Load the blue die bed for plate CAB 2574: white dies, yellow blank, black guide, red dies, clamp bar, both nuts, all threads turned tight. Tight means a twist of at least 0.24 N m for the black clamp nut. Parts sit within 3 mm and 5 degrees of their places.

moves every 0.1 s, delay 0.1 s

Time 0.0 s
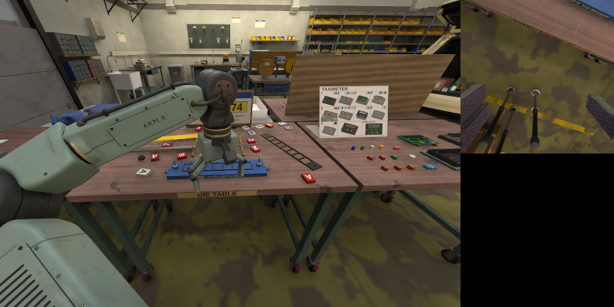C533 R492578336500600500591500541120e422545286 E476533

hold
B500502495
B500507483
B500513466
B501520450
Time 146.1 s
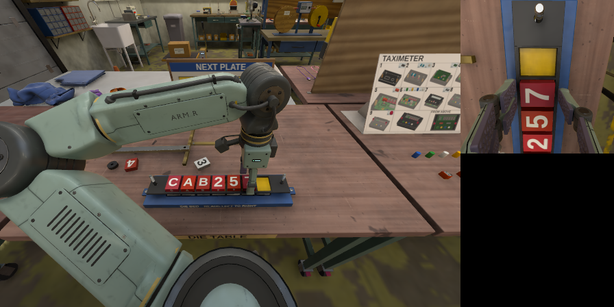C545 R512590316500600500502500400056e428543289 E500545

R500490500
R498487501500498500500
R496489501500493500500e500491491
R490493502500483500500
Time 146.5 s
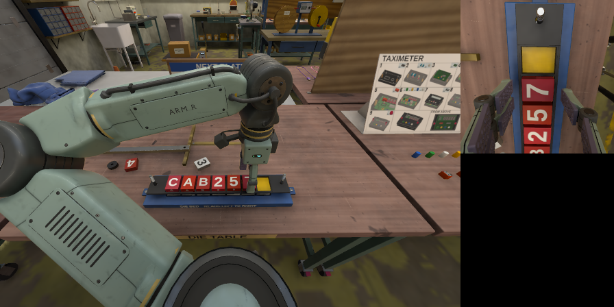C545 R512586317500600500504500400064e428542289 E500545

R482496504500470500500e491500483
R472499508500461500500e486506477
R461500511500455500500e485501464
R453500512500453500500e486495453
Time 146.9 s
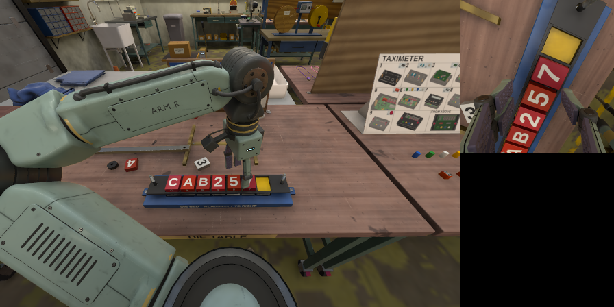C545 R503585319500600500545500411064e425541281 E500545

R448500513500451500500e484506459
R447500513500452500500e487510466
R445501514500452501500e492503465
R445500514500452501500e494503470
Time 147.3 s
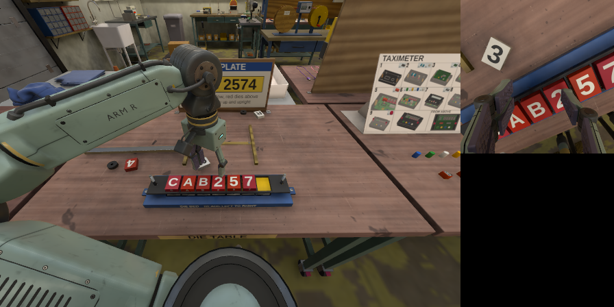C545 R482585324501600499592499460064e419543265 E500545

R445499514500452501500e494506476
R445500515500452501500e497501478
R446500514500452501500e499499482
R445500514501451501500e498504489
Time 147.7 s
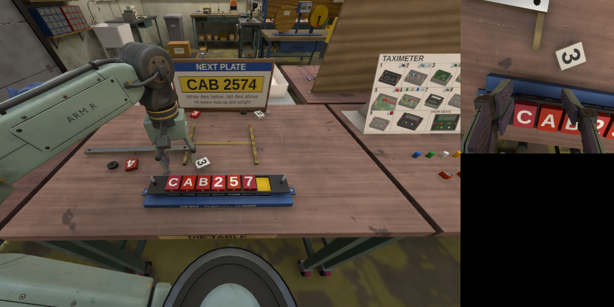C545 R460585330501600499597500526064e417544254 E500545

R445500514501452501500
R445500515500452501500
R446499515500452501500e500501501
R448500514500451501500e499504504
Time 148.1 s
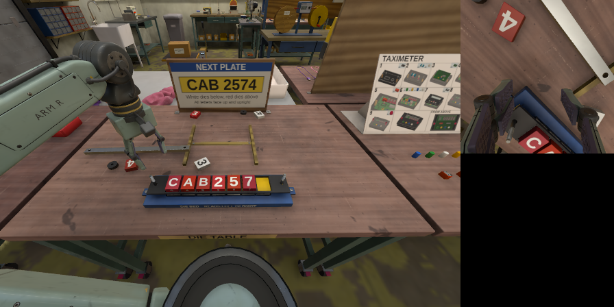C545 R438585335501600499558500581064e416545250 E500545

R451501513500452501500e501498505
R459503511500455502500
R468508509501458502500
R480514507501467501500
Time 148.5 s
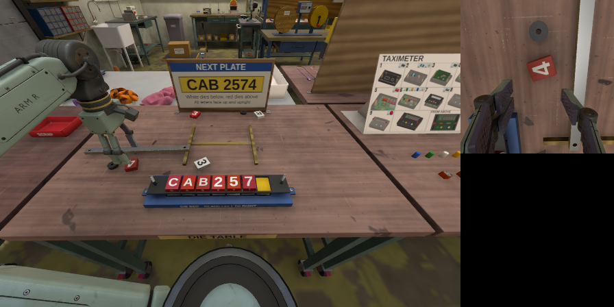C545 R419586340501600499496501600064e416544252 E500545

R489515504501479501500
R496511502500490501500
R499505500
hold
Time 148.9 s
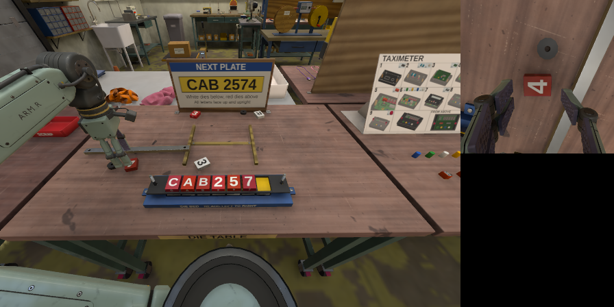C545 R414591341500600499469501595064e416545252 E500545

hold
R501506501e500500499
R502512501e499503499
R501516501e498506498
R501515500500501499500e497507498
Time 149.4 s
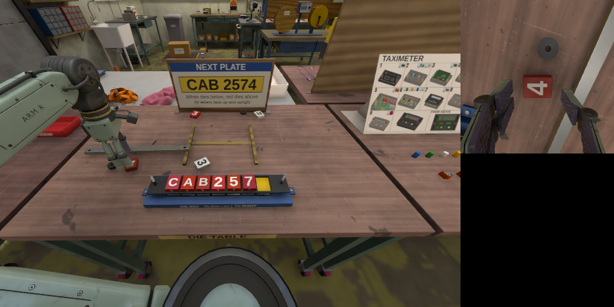C545 R415593341500600499469500595064e416545252 E500545

R500513500
R500509500500500500471
R500505500
R500502500
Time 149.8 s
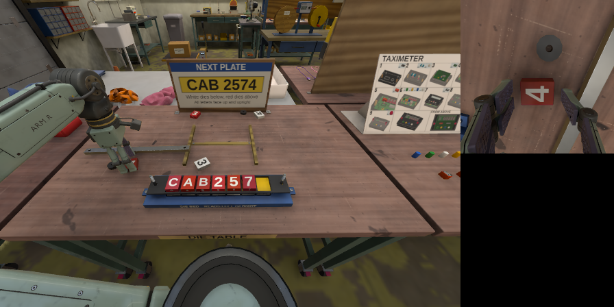C545 R415599341500600499470501595063e415548252 E500545

R500501500
hold
hold
R500495500
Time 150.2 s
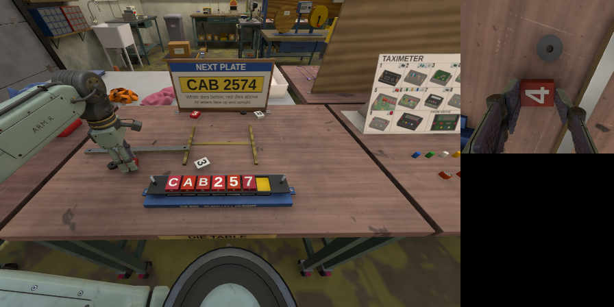C545 R415599341500600499470501595045e415548252 E500545

R501487500500501500500
R502472500500504500500
R506462499500510500500
R515465497500522500500
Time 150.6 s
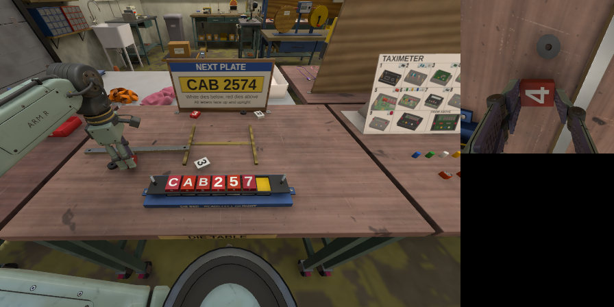C545 R415594341500600499472501596045e416547252 E500545

R526477494500533500500
R538490491500542500500
R549497488500547500500
R555500487499548500500e496510502
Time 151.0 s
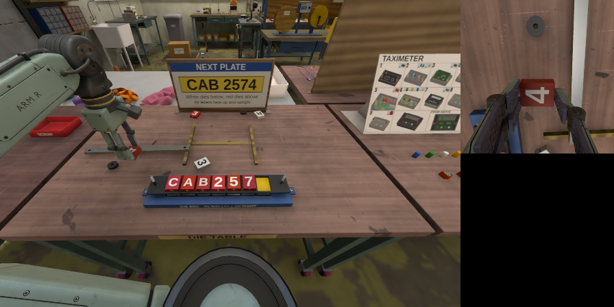C545 R425583339500600500513500599045e416546252 E500545

R557500487499548499500e497509507
R559500486499549499500e498508512
R560501486499548499500e500503514
R560501486499548499500e501502519
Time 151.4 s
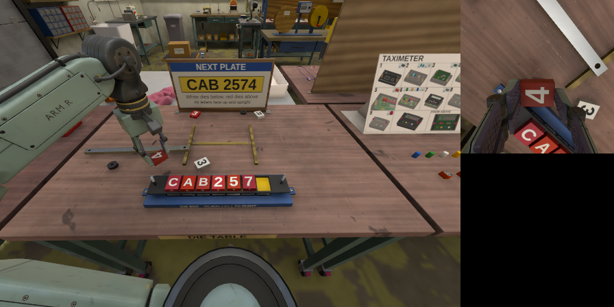C545 R448583334499600500573500568045e415549254 E500545

R560500487499548499500e504496521
R559500487499549499500e506492523
R559500486499548499500e507495530
R560500486499549499500e508503541
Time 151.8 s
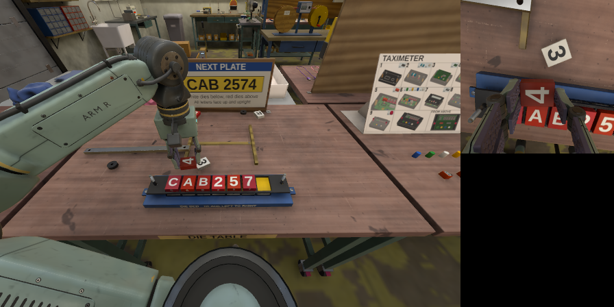C545 R472583328499600500600501507045e416547262 E500545

R560501486500549499500e512506548
R561501486500549499500e517505553
R559500486499547499500e522503555
R558500487499549500500e528503558
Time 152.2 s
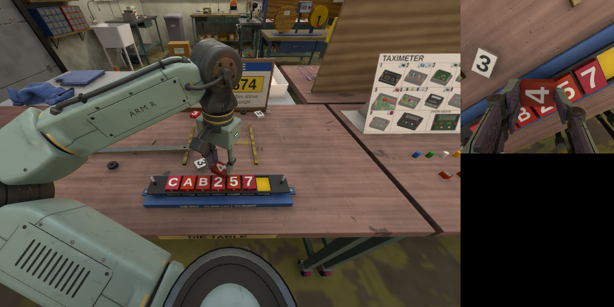C545 R496583322499600501582501442045e421548280 E500545

R554500488500549500500e532505556
R544500490500545499500e528499539
R533500492499539499500e522493524
R520503496499527499500e513497514
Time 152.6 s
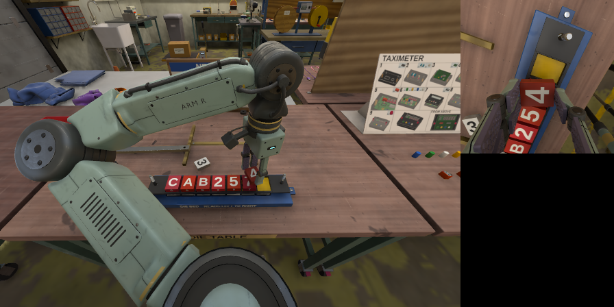C545 R517583317499600501528501404045e433549301 E500545

R510505498500515499500
R503505500
hold
R500500500500500500500
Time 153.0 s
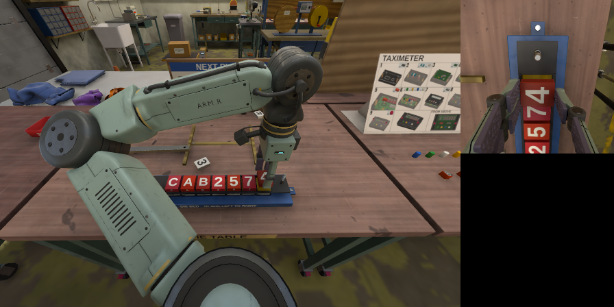C545 R523585316500600500501500400045e437549305 E500545

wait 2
R500503500
R500506500
R500508500
R500508500
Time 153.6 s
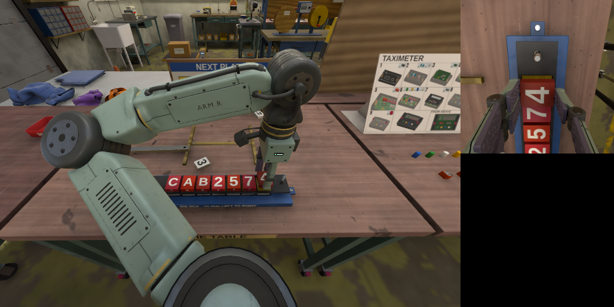C545 R523586316500600500501500400045e436549306 E500545

R500507500
R500506500
R500504500
R500503500
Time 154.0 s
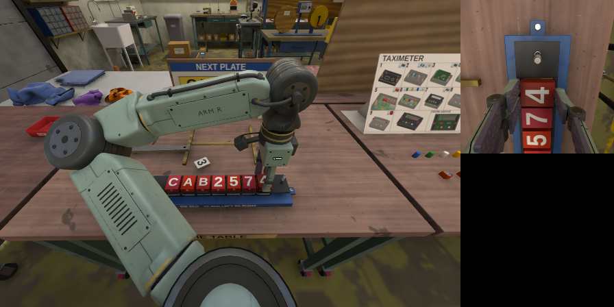C545 R523589316500600500501500400045e436551306 E500545

R500502500
hold
hold
R500500500500500500511
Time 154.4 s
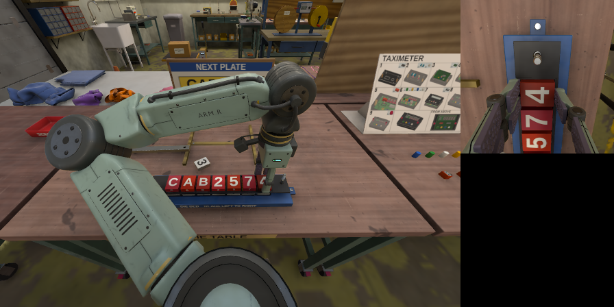C545 R523590316500600500501500400045e436551306 E500545

hold
hold
hold
R500499500500500500483
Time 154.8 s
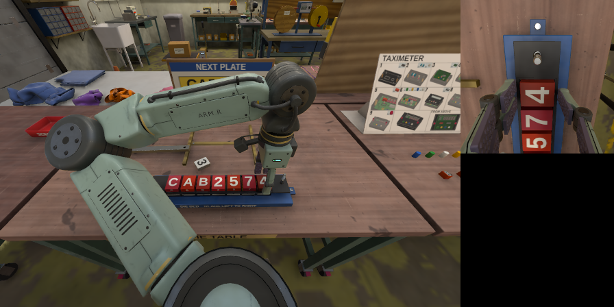C545 R523590316500600500501500400056e436551306 E500545

R500494500
R499488501
R496487502
R491491503
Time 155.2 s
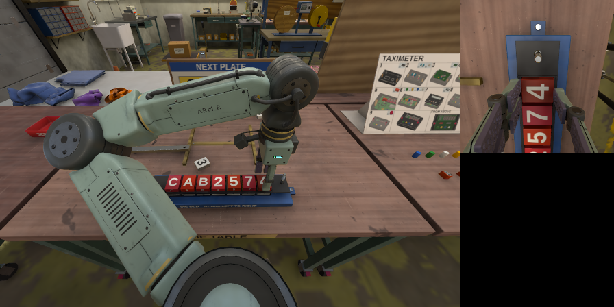C545 R523587317500600501501501400040e436550306 E500545

R479495508e485501483
R465498514e476499468
R451500519e469496453
R442500522e469495445
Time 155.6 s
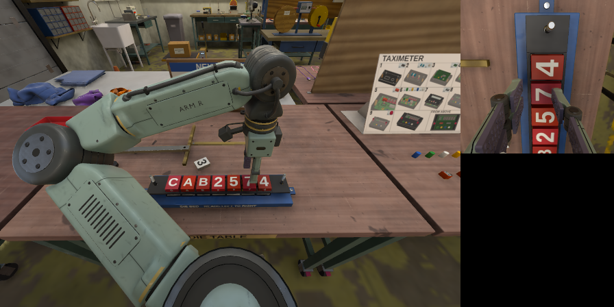C545 R512585321501600500501500400039e430550299 E500545

R437500524e473498446
R436500524500500500500e481496450
R436500524e485502460
R437499524500500500500e490500467
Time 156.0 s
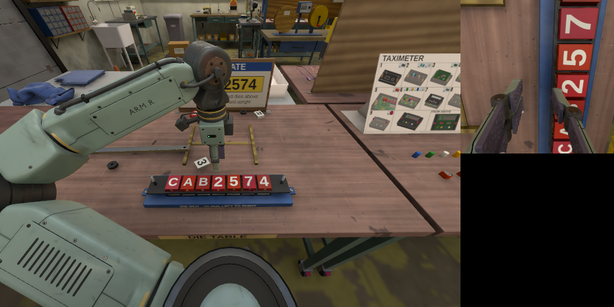C545 R487585330501600500501500400039e419550277 E500545

R436500525e493499473
R435500526e494503481
R435500526501500500500e498497485
R437500525e500494490
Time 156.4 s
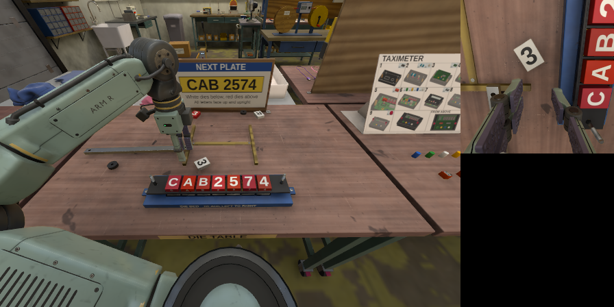C545 R460585340502600500501499400039e416551266 E500545

R437499525e501496498
R436500526e500504507
R437501526e500507511
R440501524e501506516
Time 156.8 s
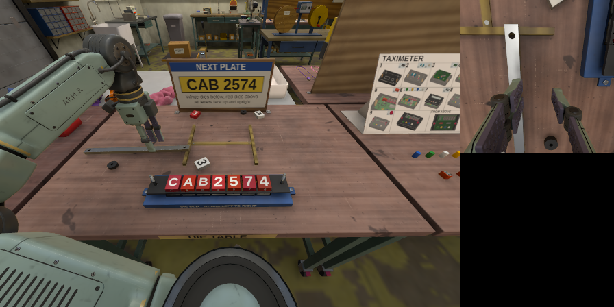C545 R434585350503600500501500400039e416550265 E500545

R449505521e502505516
R460511517e501507514
R474515512e500507509
R487514507500501500500
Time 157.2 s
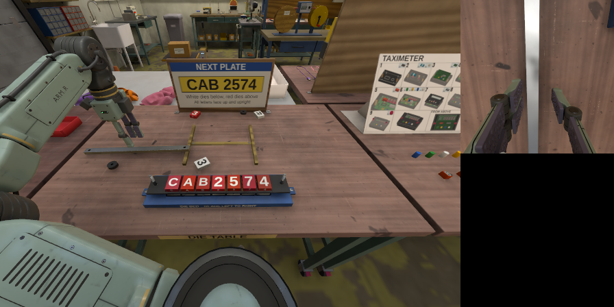C545 R414588357503600500501500400039e416553270 E500545

R497508504
R500503502
hold
hold
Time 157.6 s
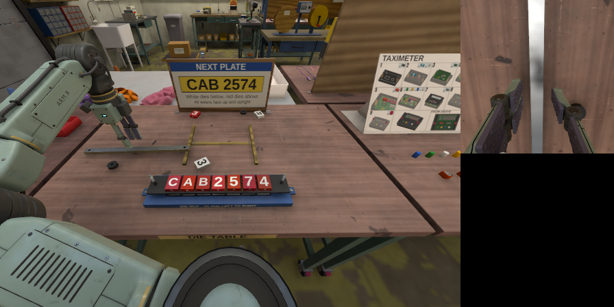C545 R412591358503600500500500400039e416555272 E500545

R500506501501499501500
R500512501
R500516500500499500500
R500515500
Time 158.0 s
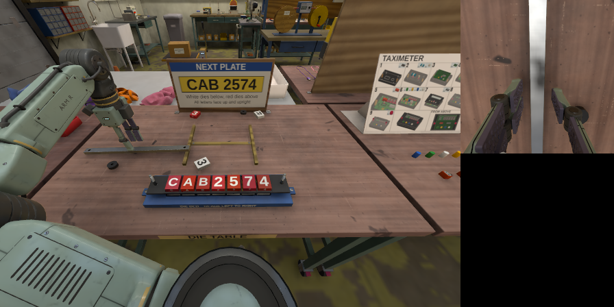C545 R412594358502600500501500400039e415556271 E500545

R500512500
R501509500500500500472
R500506500
R500503500
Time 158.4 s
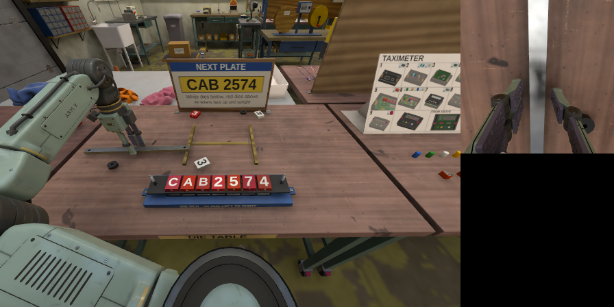C545 R413598358503600500501500400036e414559271 E500545

hold
hold
R500500500
hold
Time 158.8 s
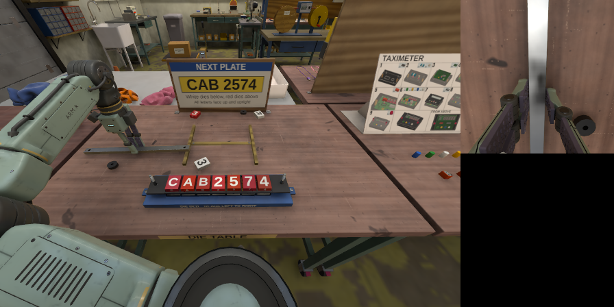C545 R413599358503600500501500400022e414560271 E500545

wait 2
R500495500
R501487500e503489500
R503469498
R507454496
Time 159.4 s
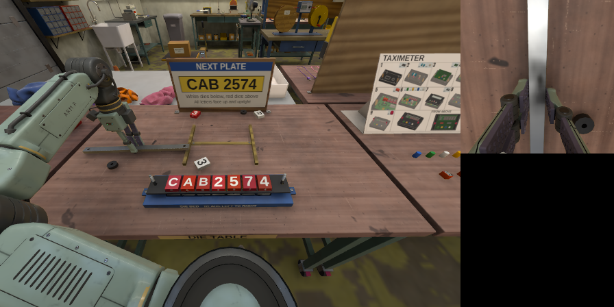C545 R413596358503600500502500400022e415558270 E500545

R519446490
R531452483e506475490
R545467475e503479481
R554482470500500501500e500486476
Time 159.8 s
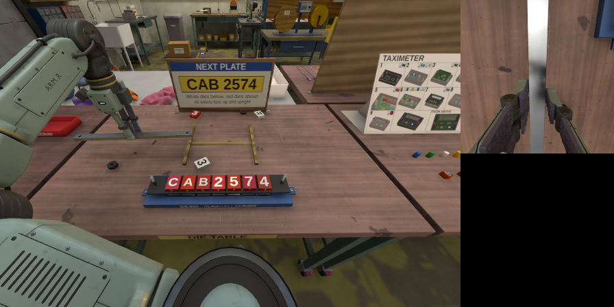C545 R422578353503600500502500400022e417550270 E500545

R559493468e499492477
R561497467e500493481
R562498466499501500500e501492484
R561498466e501493488
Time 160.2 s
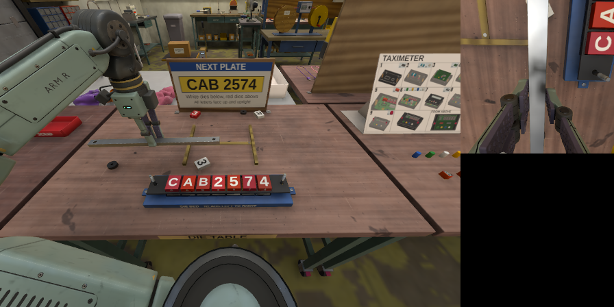C545 R446575340501600501502501400022e417545260 E500545

R561498466e502494496
R561499466499500500500e501499504
R561499467
R558499469e503497515
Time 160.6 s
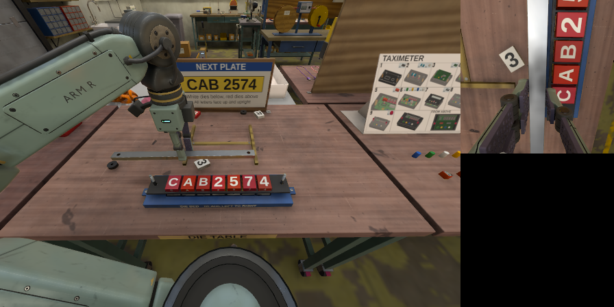C545 R470575327499600500502500400022e418542258 E500545

R550498473e503499519
R540498477500501500500
R524501486
R513503493
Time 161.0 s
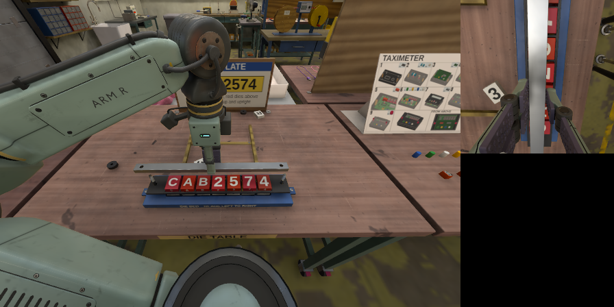C545 R489575317499600500502501400022e420540264 E500545

R505502498
hold
R500498500
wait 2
R500499499
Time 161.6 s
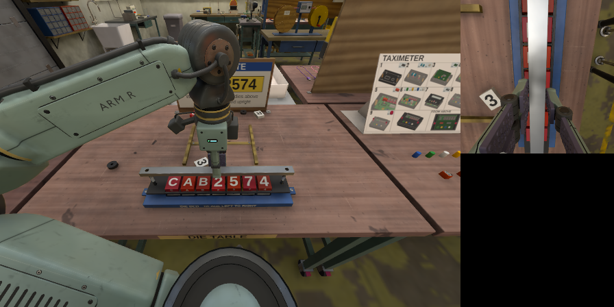C545 R491577316499600500502500400022e420540265 E500545

R500501499
R500502500
R500503500
R501503500
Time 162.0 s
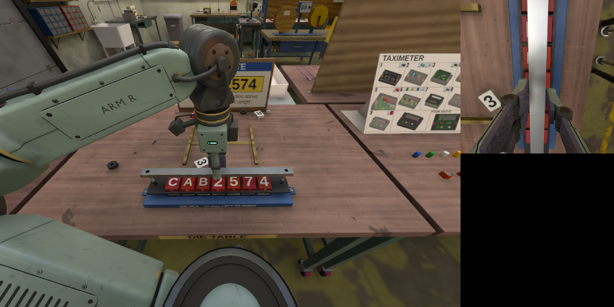C545 R491578316499600500502500400022e420540265 E500545

R500503499
R500501500
R500501500
hold
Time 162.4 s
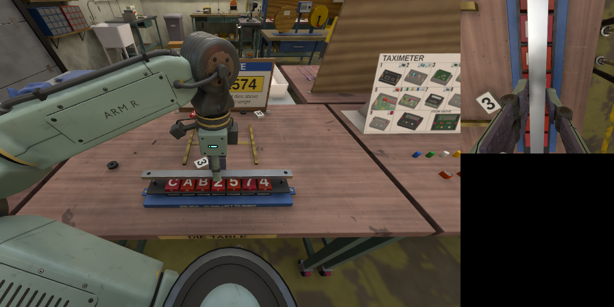C545 R491580316499600500502500400022e420541266 E500545

hold
hold
R500502500
R500506500
R500509499e498502498
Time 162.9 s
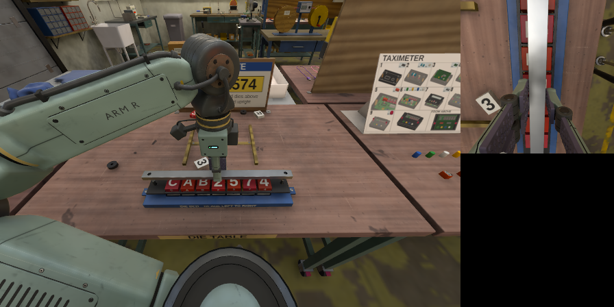C545 R491581316499600500502500400022e419542266 E500545

R500509499e498502498
R500506499e497503498
R500503500e498503500
R500501500e499501500
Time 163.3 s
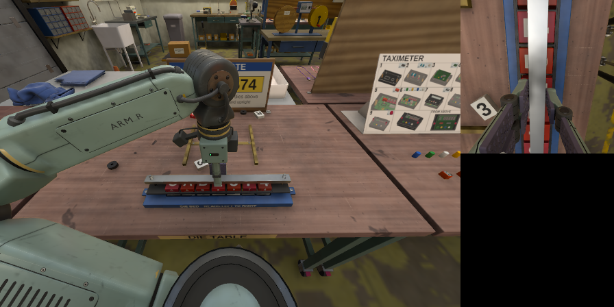C545 R491586316499600500502500400022e419543266 E500545

R500501500500500499500e499501499
Re499501498
hold
hold
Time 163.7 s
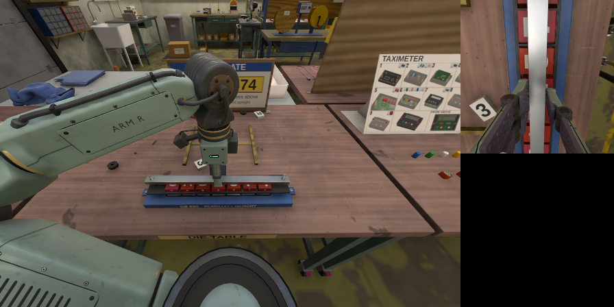C545 R491587316499600500502500400022e419544266 E500545

R500498500
R500495500500500498500
R500493500
R500492500500500498500
hold
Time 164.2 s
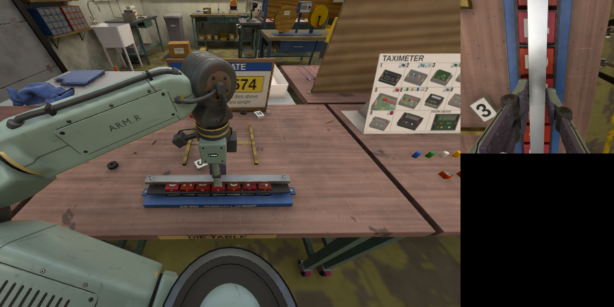C545 R491585316501600500502500400022e418544265 E500545

R501496500
hold
hold
R500499500
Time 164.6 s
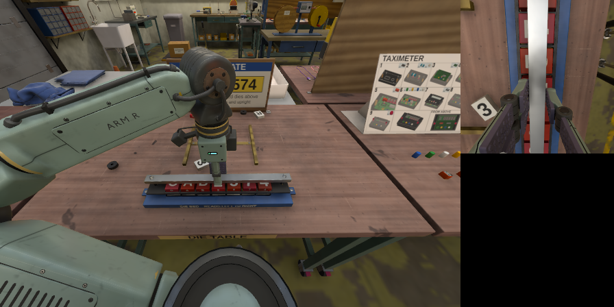C545 R491585316501600500502500400022e418544265 E500545

R500500500
R500500500
R500500500
R500501500
